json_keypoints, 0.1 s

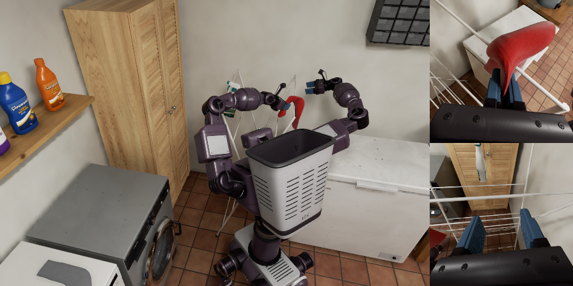R 491 -646 456, 76 56 -33, 63 -74 23, 57. L 397 -378 451, -13 -87 -48, -99 15 0, 8. Camera -647 747 1299, 68 -41 -61, -52 -86 -1
{"right": {"points": [399.4, -712.8, 495.7, 466.7, -617.8, 447.6, 515.5, -674.5, 465.1]}, "left": {"points": [413.1, -274.1, 508.5, 383.5, -376.1, 450.9, 410.9, -380.3, 450.9]}}

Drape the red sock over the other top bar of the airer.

{"right": {"points": [399.5, -712.9, 495.6, 466.8, -617.8, 447.5, 515.5, -674.6, 465.0]}, "left": {"points": [417.1, -268.0, 464.0, 389.3, -369.5, 405.0, 413.5, -373.2, 405.0]}}
